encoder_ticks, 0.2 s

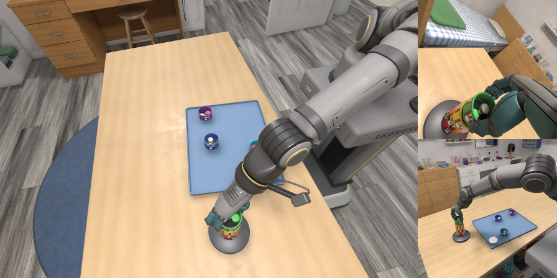R joints -59 51 -40 81 39 24 -6, 552 314 136, 0 0 -100, 96 27 0, 43, tips 12 11 105, 21 66 105, 4 66 105. Torso joints 551. Base. Camera 597 437 606, -8 -58 -81, -97 23 -6
1371,2628,1597,2965,2495,2324,1984,43,12,11,105,21,66,105,4,66,105,551,0,0,2048

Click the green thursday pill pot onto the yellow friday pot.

1389,2654,1627,2967,2507,2292,1974,28,17,56,86,18,42,99,5,42,96,551,0,0,2048
